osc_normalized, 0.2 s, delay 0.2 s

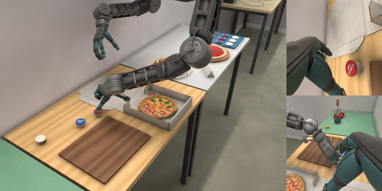R 282 -123 276, -20 54 -82, 93 36 2, 96, tips 15 -12 123, 21 106 124, 4 106 125, -13 107 122. L 428 -22 82, 46 -32 -83, 56 83 -2, 72, tips 15 12 123, 15 -105 124, 6 -44 75, -10 -40 67. Base. Camera 870 926 811, -50 -66 -55, -80 60 0

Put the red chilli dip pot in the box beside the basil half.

[0.000, 0.000, 0.000, 0.000, 0.000, 0.000, -1.00, 0.000, 0.000, 0.000, 0.000, 0.000, 0.000, 0.000, 0.000, 0.000, 0.000, 0.000, 0.000, -0.020, -0.056, -0.125, 0.000, 0.000, 0.000, -0.09, 0.001, -0.075, 0.012, 0.000, 0.112, 0.013, 0.000, 0.000, 0.000, 0.000, 0.000, 0.000, 0.000, 0.000, 0.000]
